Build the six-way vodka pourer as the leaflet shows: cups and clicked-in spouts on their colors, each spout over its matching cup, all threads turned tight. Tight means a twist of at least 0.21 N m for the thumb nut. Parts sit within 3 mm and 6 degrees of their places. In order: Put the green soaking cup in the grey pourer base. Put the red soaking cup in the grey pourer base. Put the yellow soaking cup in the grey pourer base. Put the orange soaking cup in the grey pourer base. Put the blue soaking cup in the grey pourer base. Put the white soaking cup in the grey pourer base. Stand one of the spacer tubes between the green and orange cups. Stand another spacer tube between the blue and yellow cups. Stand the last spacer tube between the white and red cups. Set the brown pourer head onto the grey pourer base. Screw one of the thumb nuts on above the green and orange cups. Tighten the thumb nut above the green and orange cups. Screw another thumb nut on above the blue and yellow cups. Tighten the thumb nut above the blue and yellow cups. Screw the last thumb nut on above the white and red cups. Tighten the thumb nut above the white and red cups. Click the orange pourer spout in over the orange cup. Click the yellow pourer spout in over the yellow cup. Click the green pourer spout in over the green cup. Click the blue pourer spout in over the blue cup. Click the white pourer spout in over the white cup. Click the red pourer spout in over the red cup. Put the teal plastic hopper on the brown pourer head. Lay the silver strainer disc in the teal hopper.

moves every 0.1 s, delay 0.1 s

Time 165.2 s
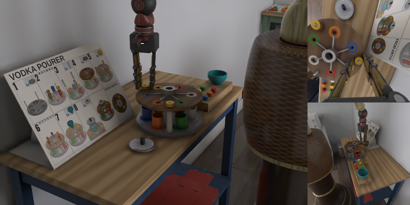C524 R491623569500600500402500518033e539462551

R501498501500439500500
R501499500500439501500
R501499500499439501500
R502499501499439500500
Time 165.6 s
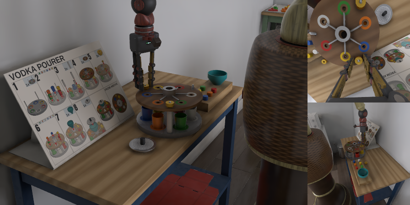C524 R490623569499600500423499436033e539462551

R501498501500438500500
R501498501500438500500
R501498500500439500500
R501498500500439500500
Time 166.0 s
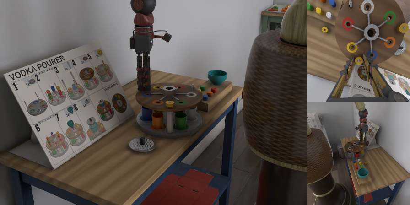C524 R490623570500600500510500401033e539462551

R501499500500439500500
R501499501499439500500
R501499501499439500500
R501498501499439501500
